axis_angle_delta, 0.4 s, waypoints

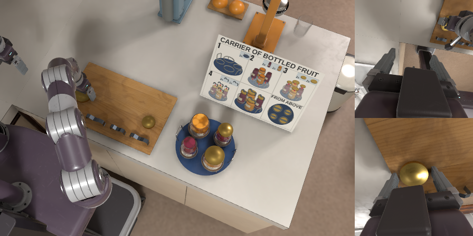R 420 131 926, 0 -1 -100, -2 -100 1, 89. L 332 305 1183, 0 0 -100, 0 -100 0, 94. Base. Camera -11 -515 2330, 33 15 -93, 41 -91 0

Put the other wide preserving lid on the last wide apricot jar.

right position: 0.0 0.0 0.0; rotation: 0.50 0.86 0.06 0.3; gripper: 6.4
left position: 0.0 0.0 0.0; rotation: 1.00 0.07 0.00 0.1
base: 0.0 0.0 0.0
